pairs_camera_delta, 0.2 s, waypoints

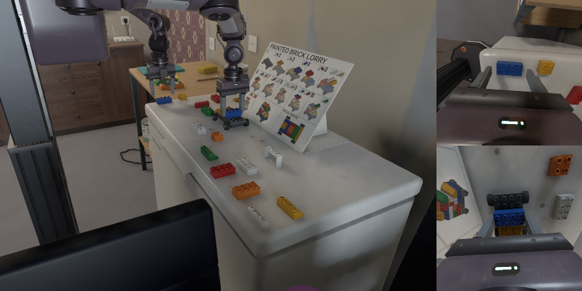R 52 -127 1155, -1 88 47, -89 21 -40, 62. L -241 -231 1374, 0 89 46, 90 -19 38, 77. Base. Camera 475, 0 -89 -46

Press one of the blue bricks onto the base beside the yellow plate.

R: position x=-1 y=+5 z=+2 rotation rx=-0.5 ry=+0.0 rz=+0.0 grip=-11 | L: position x=-1 y=+1 z=+0 rotation rx=+0.0 ry=-0.2 rz=+0.2 | base forward=+0 left=+0 turn_left=+0.0
